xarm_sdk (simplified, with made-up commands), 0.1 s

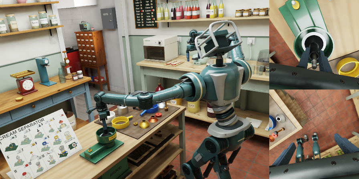R 476 -203 397, 0 0 -100, 0 -100 0, 110. L 306 714 152, 1 -1 -100, 95 -30 1, 25. Base. Camera -955 1119 870, 83 -43 -35, -49 -87 -10
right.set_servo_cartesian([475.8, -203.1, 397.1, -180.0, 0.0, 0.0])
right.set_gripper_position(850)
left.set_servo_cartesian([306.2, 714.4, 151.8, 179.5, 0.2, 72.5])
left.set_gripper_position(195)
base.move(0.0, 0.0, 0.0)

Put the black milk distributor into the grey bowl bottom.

right.set_servo_cartesian([475.9, -202.9, 397.1, -180.0, 0.0, 0.0])
left.set_servo_cartesian([306.1, 714.4, 150.9, 179.4, 0.2, 72.5])
left.set_gripper_position(326)
base.move(-0.1, 0.0, 0.0)
